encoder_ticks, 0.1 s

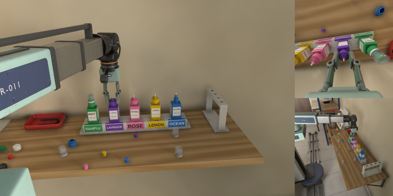R joints 19 88 115 115 0 -88 167, 701 -228 135, 0 0 -100, 11 99 0, 28. Torso joints 702. Camera -198 -315 530, 91 -5 -40, -7 -100 -3
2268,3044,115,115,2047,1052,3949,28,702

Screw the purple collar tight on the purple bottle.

2268,3044,115,115,2047,1053,3954,0,702
